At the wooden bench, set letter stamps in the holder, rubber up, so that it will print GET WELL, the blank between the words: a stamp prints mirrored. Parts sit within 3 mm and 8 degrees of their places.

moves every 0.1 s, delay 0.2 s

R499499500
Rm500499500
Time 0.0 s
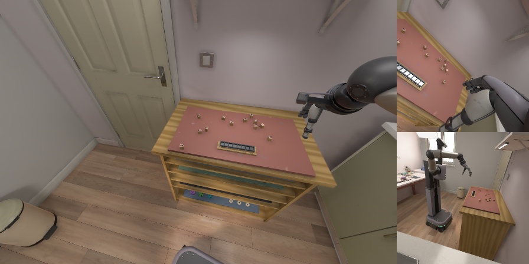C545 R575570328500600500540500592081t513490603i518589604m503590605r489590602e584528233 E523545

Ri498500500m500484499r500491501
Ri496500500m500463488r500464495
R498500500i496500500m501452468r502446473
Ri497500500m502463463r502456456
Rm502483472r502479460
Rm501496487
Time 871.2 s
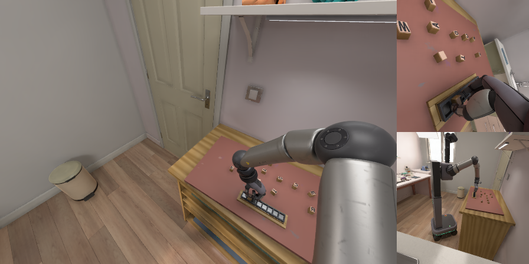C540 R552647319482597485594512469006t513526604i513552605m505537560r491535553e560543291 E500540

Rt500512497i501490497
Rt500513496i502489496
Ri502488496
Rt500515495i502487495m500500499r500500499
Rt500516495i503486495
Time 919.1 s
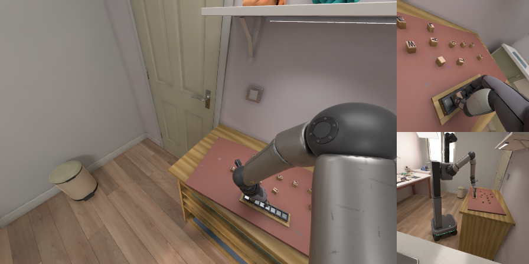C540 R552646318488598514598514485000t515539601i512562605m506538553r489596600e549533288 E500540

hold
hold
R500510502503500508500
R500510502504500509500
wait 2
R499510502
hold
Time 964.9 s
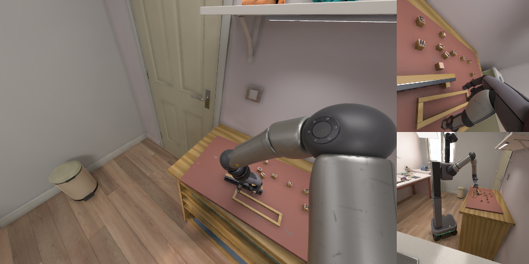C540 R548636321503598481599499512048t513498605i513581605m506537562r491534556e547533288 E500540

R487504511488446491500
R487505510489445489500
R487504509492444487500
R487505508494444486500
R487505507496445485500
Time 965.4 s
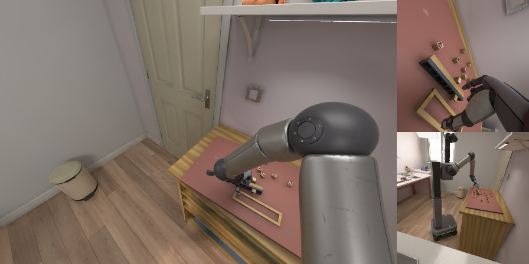C540 R544638326532592475562500578048t513498605i513581605m506537562r491534556e541533288 E500540

R488505506498446485500
R489505506501447485500
R491504505503449486500e506505504
R492504504505451487500e514508506
R492504504506454489500e519510507
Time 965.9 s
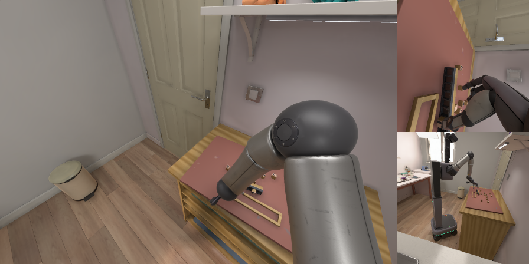C540 R541640331559580508487500599048t513498605i513581605m506537562r491534556e535533288 E500540

R493505503506458491500
R494504503507461493500
R495503503507466494500
R496502502506471495500
R497502502505478497500
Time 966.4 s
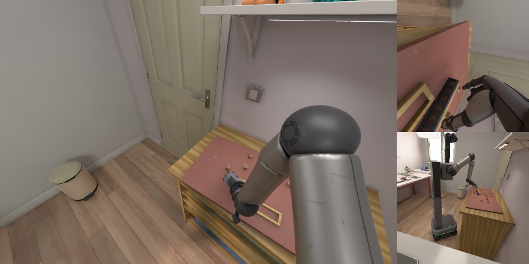C540 R538641334552568552429500570048t513498605i513581605m506537562r491534556e542536291 E500540

R498502501504484498500
R498506500
R499512500501496499500
R499516500
R499518500
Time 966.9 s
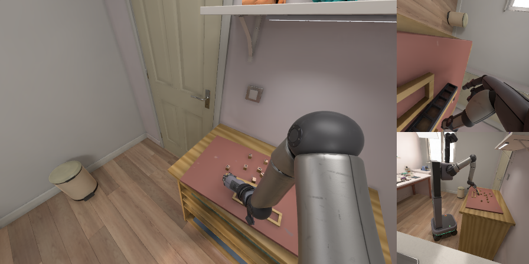C540 R536643336535562570411500545048t513498605i513581605m506537562r491534556e546540293 E500540

R499516499
R499513499
R499508499
R499505500
hold
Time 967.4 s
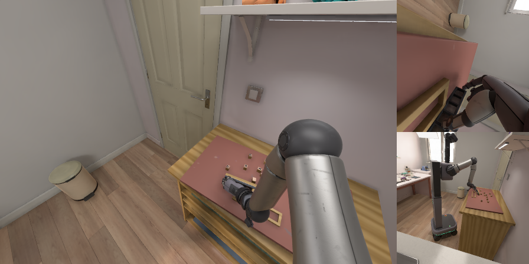C540 R536650336535561571410500544048t513498605i513581605m506537562r491534556e546547297 E500540

hold
hold
R501499498
R503499496
R506499496e508500499
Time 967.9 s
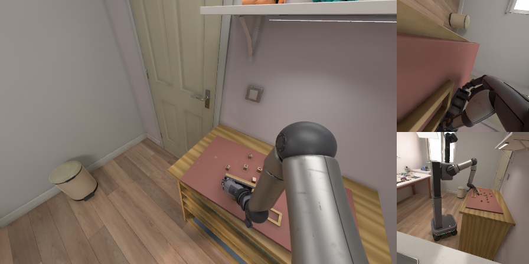C540 R536651336535561571410500544048t513498605i513581605m506537562r491534556e546548297 E500540

R507500496
R506501498
R504501501
R503501503
R502501504
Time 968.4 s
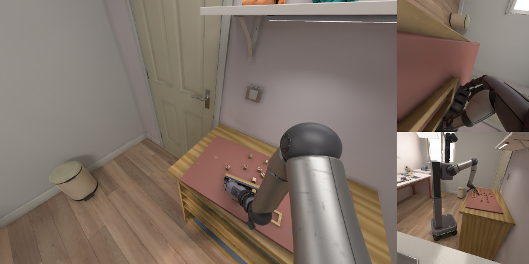C540 R539651335535561571410500544048t513498605i513581605m506537562r491534556e548548297 E500540

R502501504
R501500504
R501500503
hold
hold
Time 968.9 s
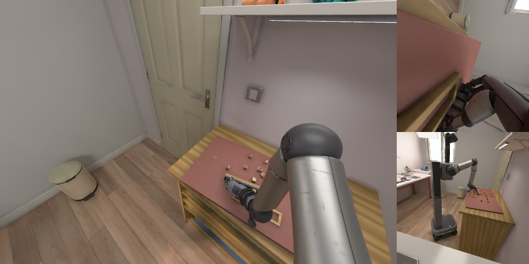C540 R540652337535561571410500544048t513498605i513581605m506537562r491534556e549549297 E500540

hold
R500499501t499500500
hold
hold
hold
hold
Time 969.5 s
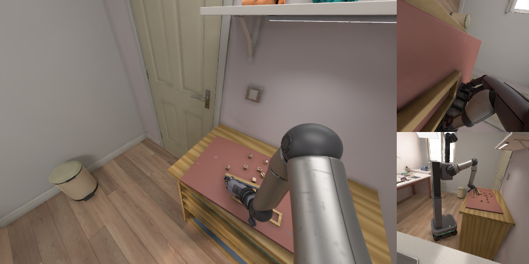C540 R540652337535561571410500544048t513498605i513581605m506537562r491534556e549549297 E500540

Rt500504500i500495500
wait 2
Rt500499500i500499500
Rt500508501i500491501m500500499r500500499
Rt500517500i500483500m500500497r500500497
Rt500523499i501477499
Rm500500497
Rt501522499m500500497r500500498
Rr500500498
Rm500500497r500500498
Rr500500498
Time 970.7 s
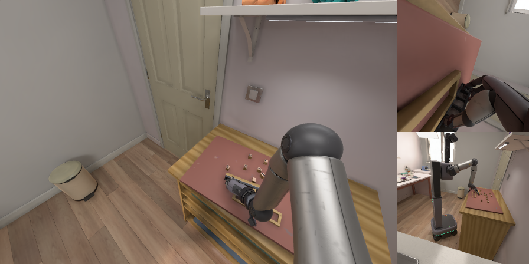C540 R540652337535561571410500544041t513502605i513576606m506537557r491534552e549549297 E500540

hold
Rm500500498r500501498
hold
R499497500498500501500
R499495500495500503500m500501499r500501498
R499492501490500505500
R499491501487500506500
R500491501484500508500
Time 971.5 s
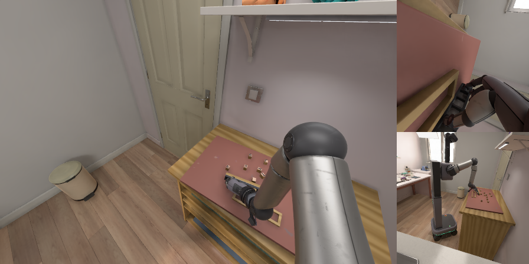C540 R540651337534565569410500544042t513502605i513576606m506537553r491535548e550548296 E500540

R500492501481500509500
R501492502478500510500
R501492502478500511500
R501493502481500509500
R501495501485500507500
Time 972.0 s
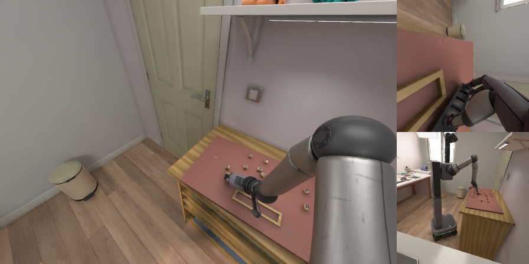C540 R540649338524584549410500544042t513502605i513576606m506538553r491536547e556540290 E500540

R500497501487500505500e548517480
R495499499488499506500
R499498502489500505500e577562463
R505496504487501505500
R510494505484502506500
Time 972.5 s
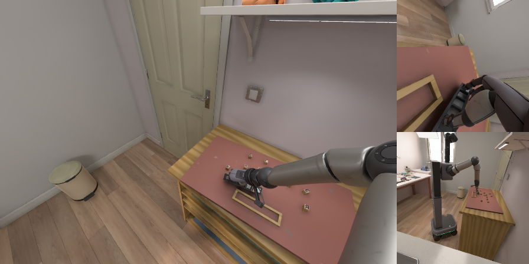C540 R539648337513595529410499543042t513502605i513576606m506538553r491536547e576544281 E500540

R509494503481501509500
R503495503480499511500
R500496503481499510500
R499497503483499509500
R499498502487500507500
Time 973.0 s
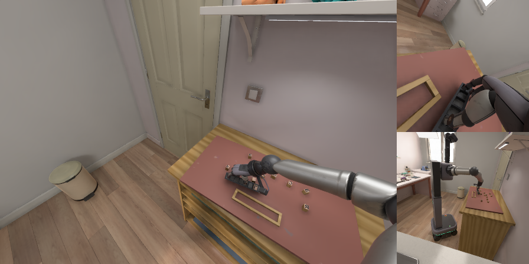C540 R541647339503600504410501544042t513502605i513576606m506538553r491536547e594567272 E500540

R499498501490500506500
hold
hold
hold
R499499500t500521499i502477499r500501500
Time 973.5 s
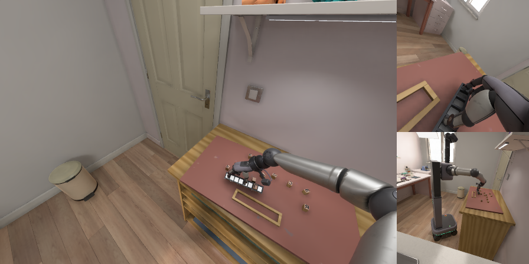C540 R541647339494599488410499544042t513502605i513576606m506538553r491536547e593571275 E500540

hold
hold
R500500500497500501500
R500500501493500503500
R501501503487500505500
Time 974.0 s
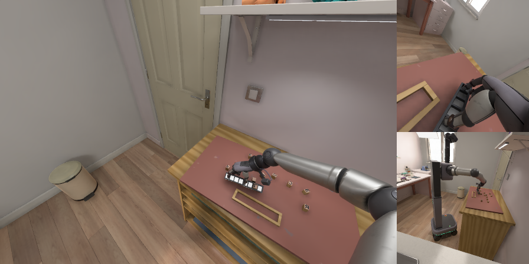C540 R541647339493599488410499544042t512502605i514576606m506538553r491536547e592571275 E500540

R501501504483500507500
R501502504481500508500
R500502504481500508500
R500502504483500508500
R500502503485500507500t502522499i500478498
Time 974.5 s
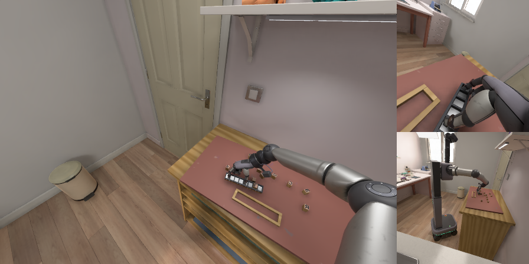C540 R542648340485593468410501544042t512502605i514576606m506538553r491536547e588574281 E500540

R500502502489500505500
R500501501493500503500
hold
R499500499
hold
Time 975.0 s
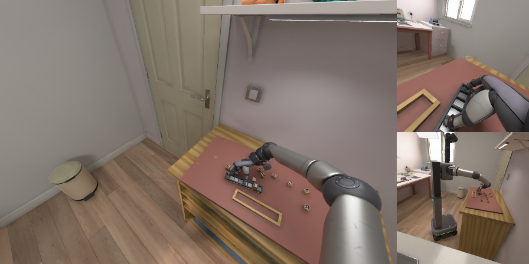C540 R542648340477585452410501544042t512502605i512576606m506538553r491536547e582580287 E500540

hold
hold
hold
hold
R500499499
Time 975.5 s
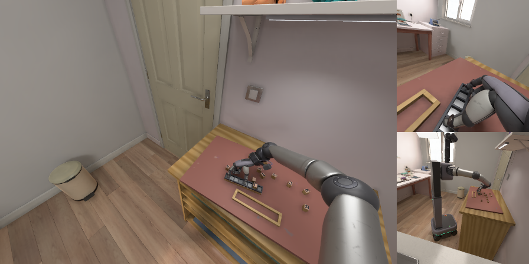C540 R542649340477584451410501544042t512502605i512576606m506538553r491536547e581580288 E500540

hold
hold
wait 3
R499500499t501511500i501489500
Rt501500500i500499500
Rt500498500i500501500
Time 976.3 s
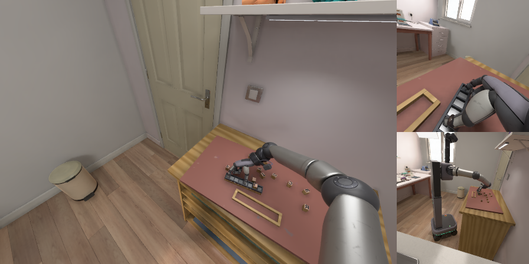C540 R542649340477584451410501544042t512502605i512576605m506538553r491536547e582580288 E500540

Rt500498500i500502500
hold
hold
R499499499
R499499499499500500500t500501500
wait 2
Rt500501500
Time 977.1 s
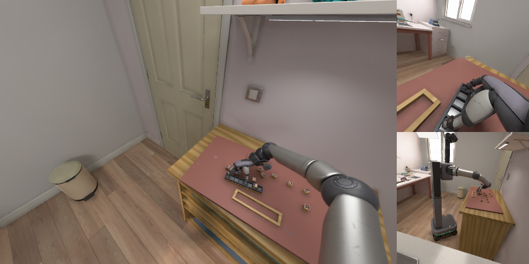C540 R542649340477584451410501544046t512499605i512578605m506538553r491536547e581580288 E500540

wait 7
Rt500502501
R499497499
R499495499
R500491500
R500487500
R500484500t501500500i500501501m500500501r500500501
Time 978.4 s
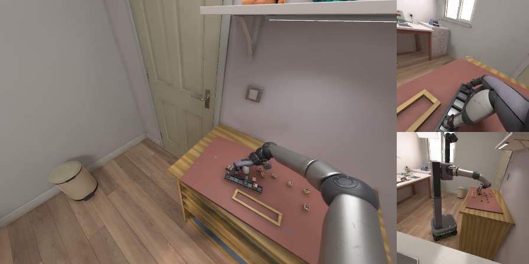C540 R542648340477584450410501544045t512501605i512579605m506538553r491536547e581580288 E500540

R500483500t500498499i500501500m500499504r500499504
R499486500t500497499i500501500m500499506
R499491500t500497499m500499506r500499504
Rm500500505r500499504
Rr500499504
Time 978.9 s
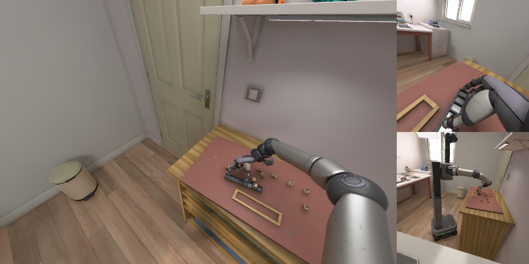C540 R542642341477584451410501544046t512500605i512580606m506537558r491535551e582577287 E500540

Rm500500502r500499503
hold
R499499499501499500500t500504500i500497500
R500499499502495499500t500505500i500496500
R500498498504489498500
R500498498507481498500t500504500i500497500
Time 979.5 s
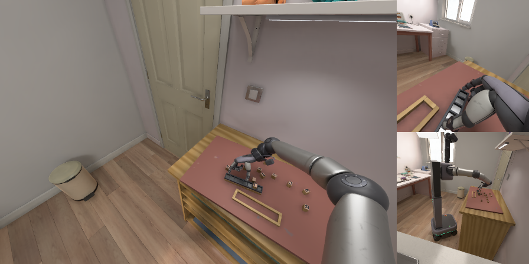C540 R542642341477584451410501544046t512499605i512579606m506536562r491534555e582577287 E500540

R501498497509474498500t500504500i500497500
R501498496512467498500i500496500
R503498495514462498500t500499500i500501500
R504497494515458500500t501505500i501495500
R505497493516455502500t500501500i500498500e491497506
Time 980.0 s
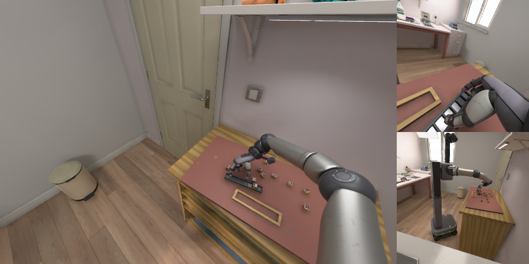C540 R543642340493589455401500517037t512506605i512574606m506536562r491534555e578576290 E500540

R505497493516454505500t500506500i500494500e495500504
R506498493515454507500t500499500i500501500e497497501
R507498493514455509500e499497501
R507498494512457509500e501498498
R506498494510461510500e501497499
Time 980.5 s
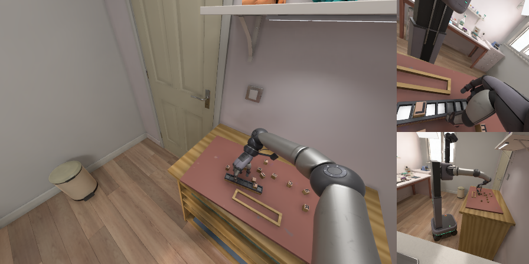C540 R546641338511597479411500455031t513509605i512569606m506536562r491534555e575575293 E500540

R506498495508466509500e501498500
R504498496506473508500e501498500
R503499497504481506500e502501499
R501499498502489503500
hold
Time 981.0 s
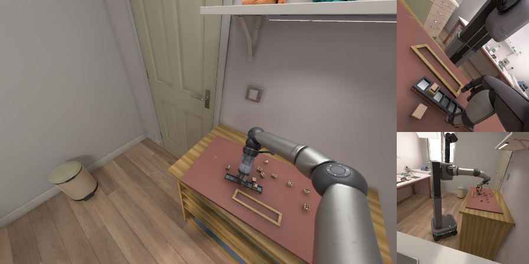C540 R549641337503600498448500415034t513507605i513572606m506536562r491534555e575574293 E500540

R500499499500498500500
hold
hold
R499500499
R499503499t500505500i500496500
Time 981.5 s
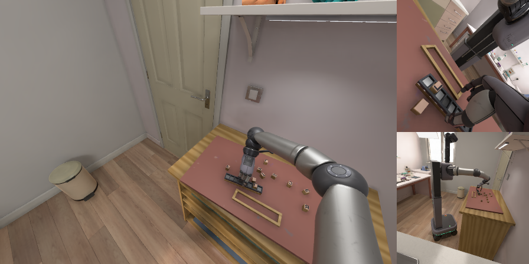C540 R550641337500600500457500410034t513507605i513572606m506536562r491534555e576574292 E500540

R499510499
R499516499
R500520499t500501500i500499500
R500519499t500506499i500494499
R500515499t500501500i500498500
R499509499t500507499i500493499
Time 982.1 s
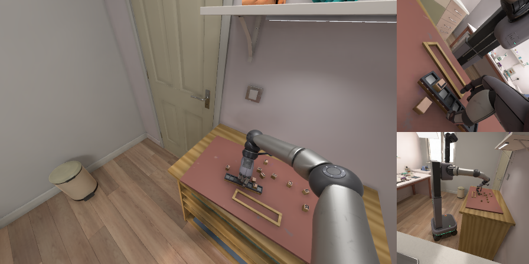C540 R550646337500600500457500410028t513511605i513568606m506536562r491534555e575577293 E500540

R499505499t500499500i500501500
hold
hold
hold
hold
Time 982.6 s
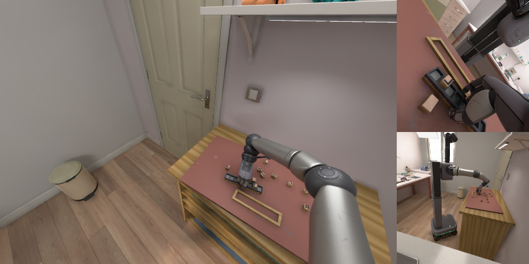C540 R550650337500600500457500410023t513515604i513564605m506536562r491534555e574579294 E500540

Rt500505500i500495500
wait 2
Rt500504500i500496500
Rt500499500i500499500
Rt500510498i501489498m500500499r500500499
Rt502522494i503478493m500500497r500500497
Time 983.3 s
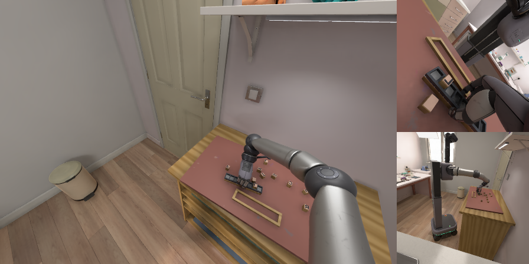C540 R550650337500600500457500410017t513518604i513560605m506536562r491534555e574579294 E500540

Rt503530489i505472488
Ri504473489m500500497
Rt503530489i505472489m500500497r500500498
Rr500500498
Rm500500497r500500498
Rt502527490i502473489r500500498
Rt502524492i502476491m500500497r500501498
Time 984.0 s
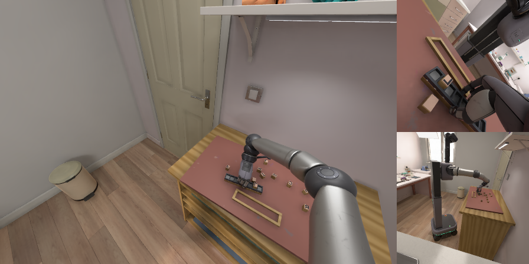C540 R550650337500600500456500410015t513520604i514558605m506536557r491534551e574579294 E500540

Rt502521494i500479493r500501498
R499497499t505523493i498477492m500501498r500501498
R499494499t506522493i503479493
R499490499t504519494i501481494r500501499
R499486499t503518495i500483495
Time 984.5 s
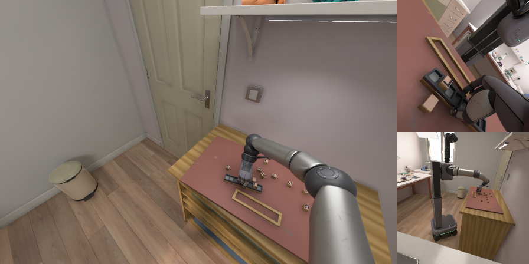C540 R550650337500600500457500410015t512520604i514558605m506537554r491535548e574579294 E500540

R499482499t502517495
R499480499t501517496i503484496
R499482499t500516496i502485496
R499485499t500517496i502483495
R499490499t500517495
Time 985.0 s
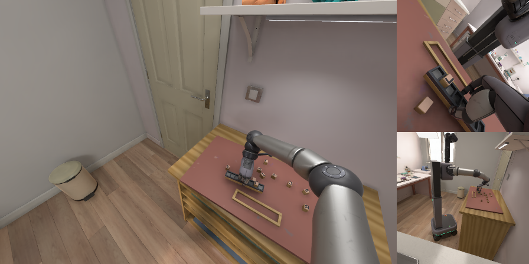C540 R550645337500600500457500410016t515520604i513559605m506537553r491536547e575576293 E500540

hold
hold
Rt501518495i503482495
Rt501519495i503481494
hold
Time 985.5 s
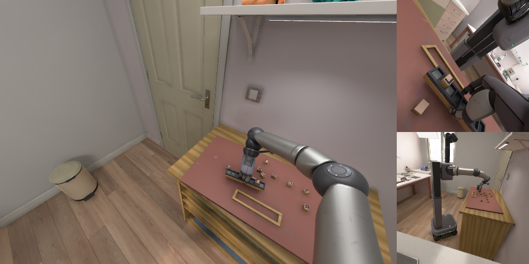C540 R550641337500600500457500410016t514520604i512559605m506537553r491536547e575574292 E500540

R499499499500502500500t501520494
R499499498500505500500
R500499497500509500500
R500499496500512500500i503480494
R501499495500516500500
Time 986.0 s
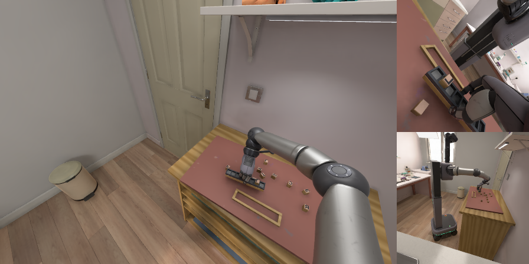C540 R550641337500600500455500411016t514520604i513559605m506537553r491536547e576574292 E500540

R501499494500520500500
R501499493500524500500i502480493
R501499492500527500500
R501499491500529501500t502521494i502479493e525502476
R501498491500532501500
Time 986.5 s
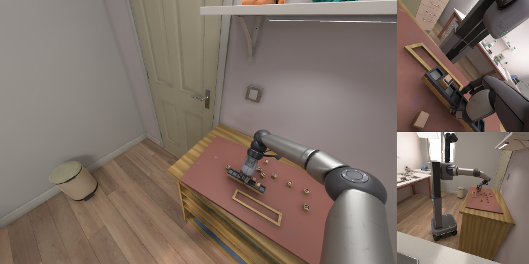C540 R550641335500600500434500424016t513520604i514559605m506537553r491536547e581573288 E500540

R501498490501534500500
R501498490501536500500
R501499489500537500500
R501499489500539501500
R502499489500540501500
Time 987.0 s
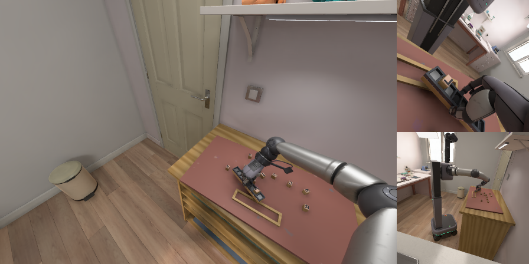C540 R551641331500600500407500462016t513520604i514558605m506537553r491536547e592573276 E500540

R502499489500541501500
R502499488500542500500
R501499488500543500500
R501499488500543500500
R501499489500543501500
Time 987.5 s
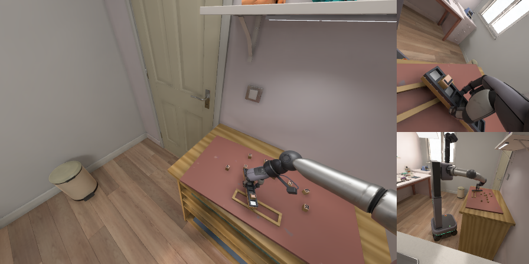C540 R552641327500600500402500520016t513520604i514558605m506537553r491536547e601573260 E500540

R501499489500543501500
R501499489501543501500
R501499489501543500500
R501499490501542500500
R502499491501541500500
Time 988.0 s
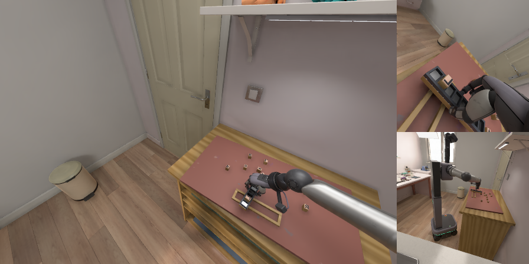C540 R553642322501600500432500574016t513520604i514558605m506537553r491536547e605579244 E500540

R502499492501540500500
R502498492501539500500
R502498492501537500500
R502499492501535500500
R502499492501532500500t503521493i501480493
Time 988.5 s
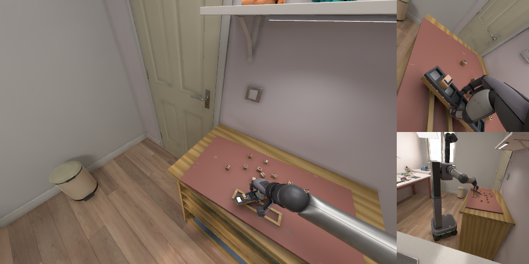C540 R554642318501600500484500599016t513520604i514558605m506537553r491536547e606582239 E500540

R501499493501529500500
R501499494500527500500
R500499494500524500500
R500500495500520500500t501520494i503481494e496492520
R500499496500516500500e497496515
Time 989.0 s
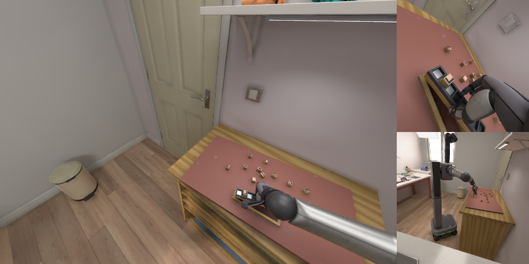C540 R556642315501600501530499595015t515520604i512558605m506537553r491536547e605578245 E500540

R500499497500512500500
R500501498500508500500t500519494
R499504499
R499508499
R499510499
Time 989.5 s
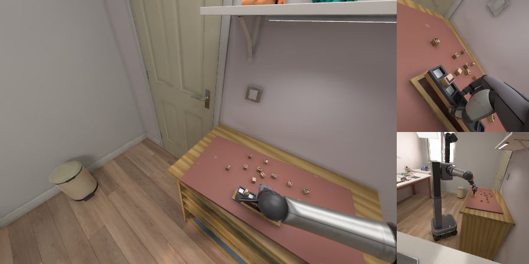C540 R556642313501600500551499586015t515520604i512558605m506537553r491536547e604576252 E500540

R499509500
R499506500t499519495i503482495
R499504500
hold
hold
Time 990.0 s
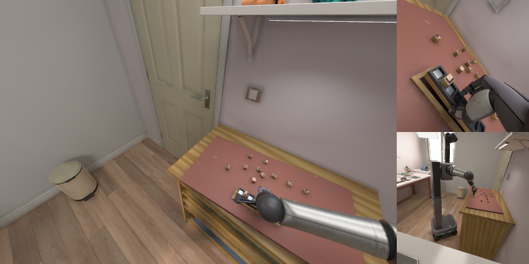C540 R556646313501600501552499585016t515520604i512558605m506537553r491536547e603576253 E500540

Rt501517495i503483495
Rt501516496i503484495
Rt501515496
Rt501517495i502482494
Rt501521494i502480494
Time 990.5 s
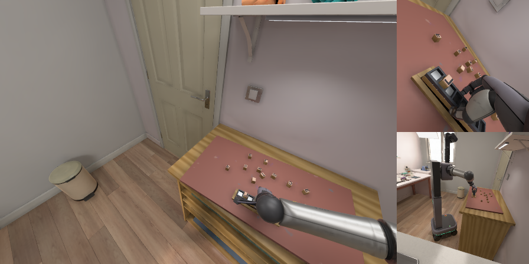C540 R556646313501600500552499585016t513520604i513559605m506537553r491536547e603576254 E500540

Rt502523492i503477492
R499499501t502524492
hold
Rt502523493
hold
